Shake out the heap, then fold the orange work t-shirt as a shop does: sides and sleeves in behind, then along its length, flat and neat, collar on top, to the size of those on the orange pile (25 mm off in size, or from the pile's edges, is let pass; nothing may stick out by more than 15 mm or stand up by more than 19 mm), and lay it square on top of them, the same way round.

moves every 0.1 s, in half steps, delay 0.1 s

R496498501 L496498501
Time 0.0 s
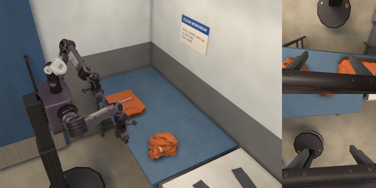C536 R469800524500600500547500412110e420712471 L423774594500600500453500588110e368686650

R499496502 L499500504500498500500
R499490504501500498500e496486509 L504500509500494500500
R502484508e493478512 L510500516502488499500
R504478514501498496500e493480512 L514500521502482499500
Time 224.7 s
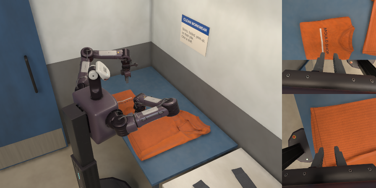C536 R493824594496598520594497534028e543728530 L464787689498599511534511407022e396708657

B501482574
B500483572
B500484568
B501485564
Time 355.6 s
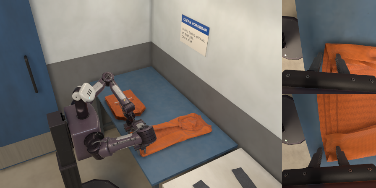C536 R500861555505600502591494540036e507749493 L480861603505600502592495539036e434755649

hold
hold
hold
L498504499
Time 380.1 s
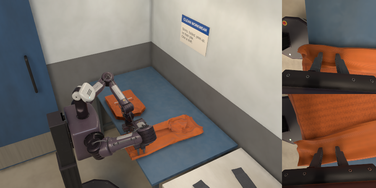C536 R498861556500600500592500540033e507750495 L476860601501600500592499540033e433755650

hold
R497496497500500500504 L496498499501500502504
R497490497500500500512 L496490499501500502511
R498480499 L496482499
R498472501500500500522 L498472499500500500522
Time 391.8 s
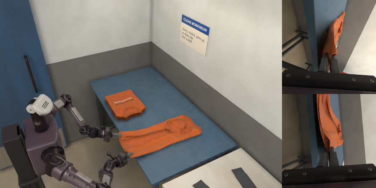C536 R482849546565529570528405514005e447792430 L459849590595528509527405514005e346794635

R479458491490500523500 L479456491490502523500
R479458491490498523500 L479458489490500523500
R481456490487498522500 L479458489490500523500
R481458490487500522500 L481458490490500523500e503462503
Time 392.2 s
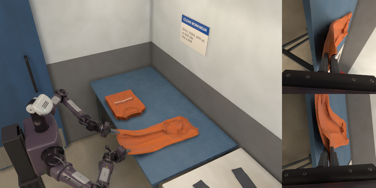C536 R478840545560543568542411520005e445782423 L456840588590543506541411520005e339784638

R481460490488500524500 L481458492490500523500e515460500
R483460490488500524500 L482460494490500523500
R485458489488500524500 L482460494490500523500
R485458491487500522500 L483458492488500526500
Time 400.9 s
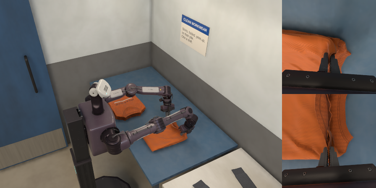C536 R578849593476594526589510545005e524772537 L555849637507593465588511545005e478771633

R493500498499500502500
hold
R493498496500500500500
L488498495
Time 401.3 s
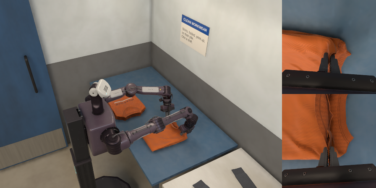C536 R577850594475593525588511546005e523773538 L555849637507593465588511545005e477771634

hold
hold
hold
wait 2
R493510496 L493510498
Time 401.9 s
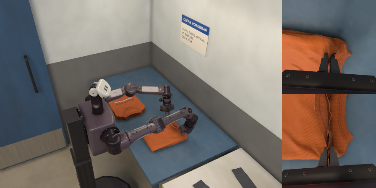C536 R577849594475593526588511545005e523772538 L554849637507593465588511545005e477770635

R493520496501500498500 L496520499501500498500
R493524498 L498524501
R493520498501502498500 L499522502
R493512496 L496514499502500499500
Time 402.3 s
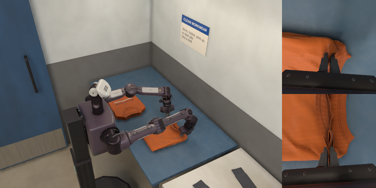C536 R577853594476594526589510545005e524775537 L555853638508593465589510545005e477773634

hold
hold
L493498498
hold
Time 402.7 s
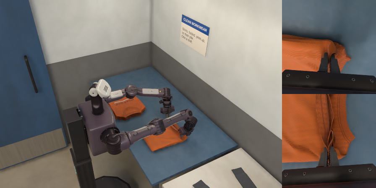C536 R577855594477594527589509545005e524775537 L555855638508594466589509545005e478774633

hold
hold
hold
R491498496
R488498495
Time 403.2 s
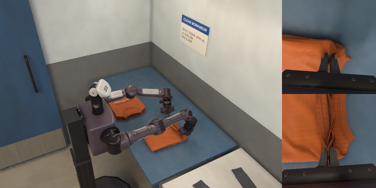C536 R577855594477594527589509545005e524775537 L556855638508594466589509545005e478774633

R488498493e499506502
hold
hold
hold
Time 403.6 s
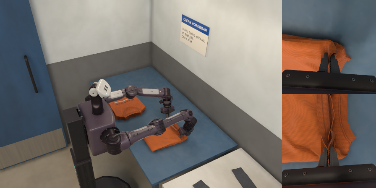C536 R577855593477594527589509545005e524775537 L556855638508594466589509545005e478774633

hold
R496500499500498500513 L493498498499500498513
R498500501
hold
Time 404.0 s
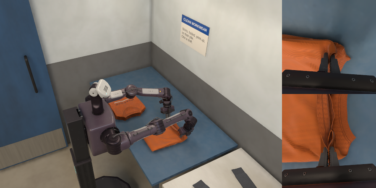C536 R577855594477594526588509546005e524776537 L556855638508594466589509545005e478774633

R495498497
hold
hold
hold
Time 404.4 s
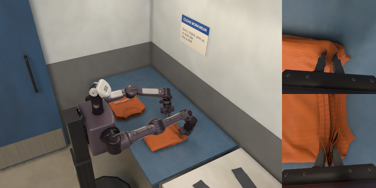C536 R577855594477594526588509546018e523776538 L556855638508594466589509545018e477774634

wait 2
R499496498503502495500 L498498501501500496500
R504494499506502490503 L503496503504500491503
R506490500507500488500e515490471 L505490505507500488500
R509484504508500483507e528482447 L510482508508500483506
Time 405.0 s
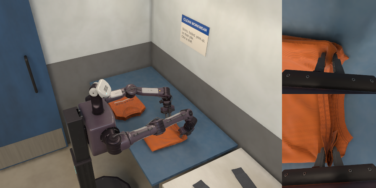C536 R579855594480594528589505545018e524776536 L557855639511594467589505545018e476774636

R514474507511500479500e530484432 L515476509511500479500
R517468508512500476509e525492436 L517470510512500476504
R517464508512500476500e517496448 L517466510510500477500
R513466509510500481504e508494467 L515464509508500481503e483494523
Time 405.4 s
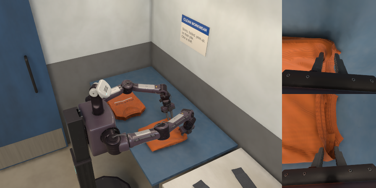C536 R583850596495593536588488545028e531772521 L561850641526593475589488545028e469771648

R508466506505500488500 L510464506505500488500
R502464501503500495505 L503464503502500493506
R498460499503500497500 L498460501
R491464496501500498508 L491464496502500499508
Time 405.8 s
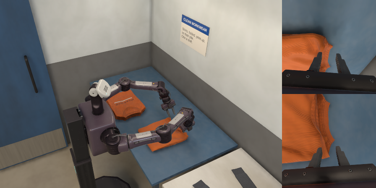C536 R586842598504591540587477544037e532769514 L564842643535591479587477544037e464768652

R485466491500500500500 L485464491
R480466489499500502508 L480466489499500502507
R478466487499500504500 L479468489
R480466489499500504508 L480466489499500502508
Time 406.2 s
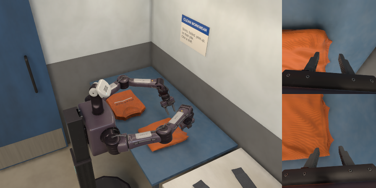C536 R583834597504591541587476544053e532765510 L561834642535591479587477544052e462765654

R480468489 L480466489499500504500
R479468489499500502508 L479468489497500505508
R478468487497500503500 L479468489
R479466489497498503506 L480468489499500502506
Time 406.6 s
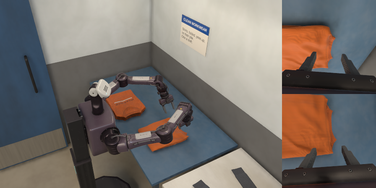C536 R580827595502592540587479544069e532762507 L558827639533592478587480545068e460761656

R481470490499498504500 L481470490499500502500
R483474492 L483474492499500502503
R488482493 L488480493
R490488494e497486505 L490486494
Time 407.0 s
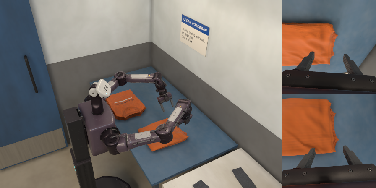C536 R576821593500592539587481545075e532759505 L554821638531592477587482545077e458759657

R493492496498500501500
R495496497498500501503
L498498499
hold
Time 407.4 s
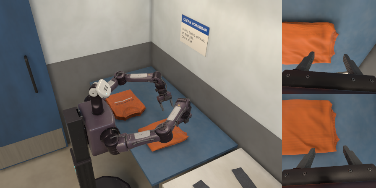C536 R575819592500593538587482545075e532757504 L553819637531592477588482545077e457758657

R498498499
hold
hold
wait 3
R500500500 L500498500
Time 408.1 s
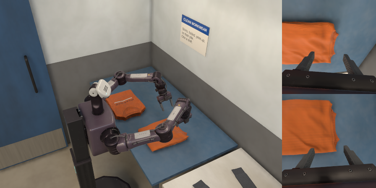C536 R575819592499593538587482545078e531757505 L553819637531592477588482545077e457758657

R502500499 L502498501
hold
hold
hold
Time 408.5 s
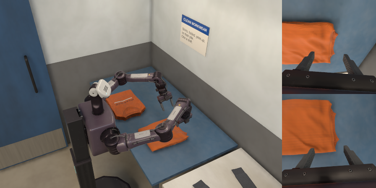C536 R576819592499593538587482545078e531757505 L554819637531592477588482545077e458758656

R491500498500504500500 L497502497500504500500
R485504500499510502500 L498504492502510501500
R479508499497514503500 L499508490506516500500
R471510499497516503503e501502498 L501510487508520500503
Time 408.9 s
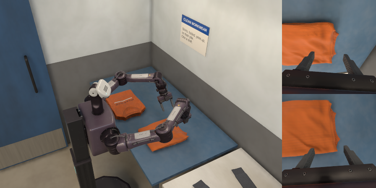C536 R574820592500593537590483541078e532757504 L554820637529593477590482540077e459758656

R465514499495520503500e501502496 L502514485510526499500
R462514497495524505504e502506499 L502514483510528499505
R460516498495526505500e501502502 L502516483510530499500
R461516500493526506500e498492507 L502516483510530499500
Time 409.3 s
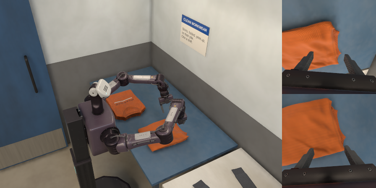C536 R566823592503594533596488526082e532758502 L555823633525594478596480520082e462757652

R461514500493524504500e499496511 L500514484512530499500
R461514500493524504504e499498511 L500514485512528499503
R461516500493524506500e499500511 L502516483510528499500
R461514500495524505500e498494515 L502516483510530499500
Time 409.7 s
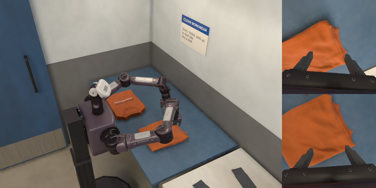C536 R558827592506596527599492507086e532756502 L556827630520596481598479495085e466756647

R461516500495524505500e496488516 L502516485510530499500
R461514500493524506503e495486520 L502514485510530499503
R458514498493526506500e497494521 L502514485512528499500
R458514498493526504500e497496521 L502514483512528499500
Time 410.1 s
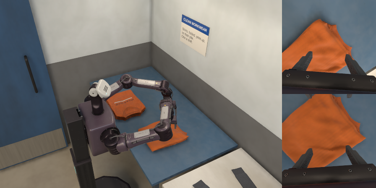C536 R550831593506597522599496488089e531754505 L557831627516597485594480471088e470756641

R461516500493524506500e497498521 L502516483510530499500
R461516500495524505503e496494524 L502516485510530499504
R461516500493524506500e494490524 L502516485512530499500
R459514500493524504500e493488527 L500516485512530499500
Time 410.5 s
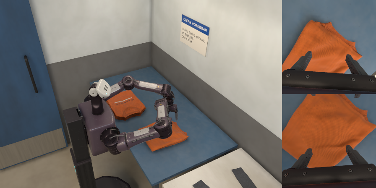C536 R541835592506599516595499469092e530752508 L559835623514599490584483449092e474755636

R458514498493524504500e494494524 L500514485510528499500
R459516500495524505503e494498524 L502514485510528499503
R461516500495526505500 L504516484510530499500
R460514498493526506500 L502516485510530499500
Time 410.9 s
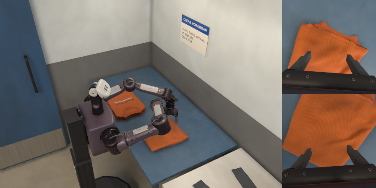C536 R533838593505599510587501451095e529750513 L560839620512599495570488430095e476755631

R460514498493524506500e495502528 L502514485512528499500
R459516500493524504504e491492529 L502514485512528499503
R459514500495524503500e493500527 L502514485510530499500
R461514500495522505500e497512521 L503514487510528499500
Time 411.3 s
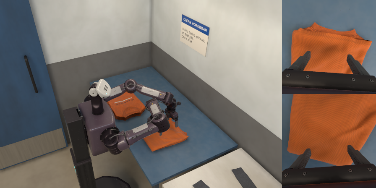C536 R524842592503600504576500435099e527750519 L561842617512599501552495415098e479756625

R475508500497514503500 L502508491506516498500
Le505518497
Le506528500
L494500502500500500500e508530498
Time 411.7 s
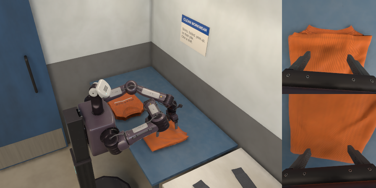C536 R520844593501600502570500429099e527752521 L562844615513599503543497410098e480757623

R492512500499504502500 L495514497502506499500e509530494
R483534498497510503500 L498532492504512501500e509532487
R483550498499508502500 L498548494504510501500e511538485
R492558500500504500500 L497558497e510542489
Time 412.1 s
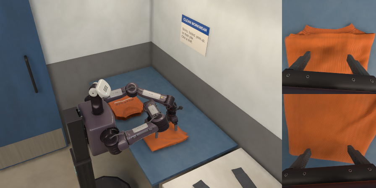C536 R518849593500600500567500426099e527754523 L562849615512599504538499407098e481763623

R498550499 L498550499e510538489
R498536501 L498536499e507536488
R498520501 L496518499e504526491
Le504514493
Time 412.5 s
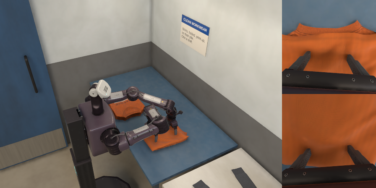C536 R518858593500600500566500425099e528760525 L563858615512599505537500407098e482770622

hold
hold
hold
hold
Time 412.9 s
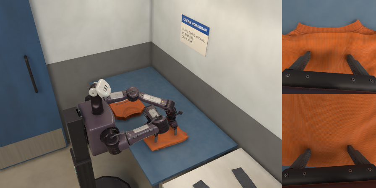C536 R518859593500600501566500425099e528760525 L562859614512599505537500407098e482771621

R498500499
R498502499 L496502501
R499506496 L497506503499502498500
R499508496498498501500 L496508501
hold
R498506494498496501500 L495508503500496500500
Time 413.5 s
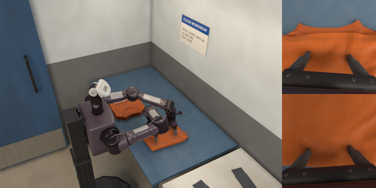C536 R518859593500600501566501425099e528761525 L562859615513599505536500407098e482771622

R501506489500490500500 L492508508500490500500
R502506485500484500500 L487506514499484502500
R504506483498482499500 L483506515499482502500
R505506480498480499500 L483506515499482502500
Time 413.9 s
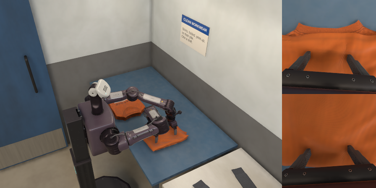C536 R518860591499600501571501430098e528760524 L562859616512599506542500409098e482772623

R507506480498480501500 L481506515497480503500
R507506480498478501500 L481506515497478503500
R507506480498478499500 L479506514499476504500
R509506479498476499500 L477506514497476503500
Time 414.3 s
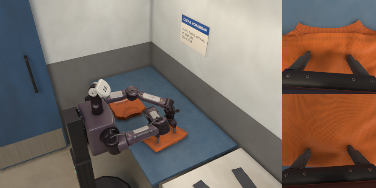C536 R519860588499600501581501441098e529759521 L559859619510599506555500417098e481772626

R511506479498474501500 L477506514497476503500
R511506479498474501500e500492492 L475506515497474503500
R513506478499474498500e499488490 L475506515497474503500
R513506480499474498500 L472506513497474503500e492496519
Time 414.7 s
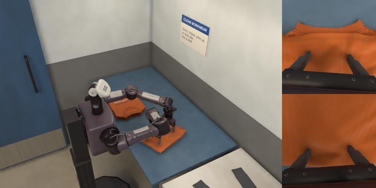C536 R522860584499600500590501457098e529757518 L555860622506600506570500428098e479772630

R515506479498472499500 L470506512497472503500e490490519
R516506481498472501500 L470506512497472503500e490492523
R516506483500472500500 L470506512495470503500e488496526
R518506483499470498500 L468506511495470503500e488500524
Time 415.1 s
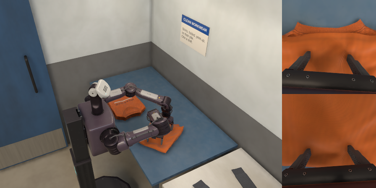C536 R525859581499600500597501476098e529755515 L549860624503600505583500444098e477770635

R521506484498468499500 L467506509496470501500e484494527
R521506486498468499500 L465506507496468501500e481496532
R521506486499470498500 L462506506494468502500e481502530
R522506488500468500500 L464506505494468502500e481506530
